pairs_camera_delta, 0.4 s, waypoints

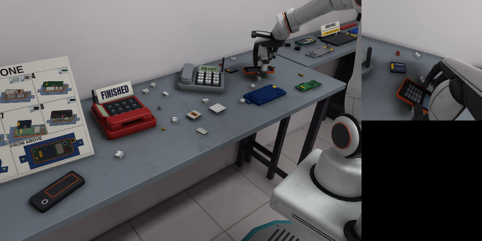R 346 -228 1373, -7 81 58, -5 -58 81, 30, tips 23 31 158, 23 101 157, 9 64 89, -15 60 80, -31 59 72. Base. Camera 616, 2 -82 -56

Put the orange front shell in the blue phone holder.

position x=-4 y=+71 z=-105 rotation rx=-0.1 ry=-19.9 rz=-14.1 grip=-15 thumb thumb_x=+0 thumb_y=+11 thumb_z=-3 index index_x=+2 index_y=-10 index_z=-4 middle middle_x=+0 middle_y=+0 middle_z=+0 ring ring_x=+0 ring_y=+0 ring_z=-1 little little_x=+1 little_y=+0 little_z=+0 | base forward=+0 left=+0 turn_left=+0.0
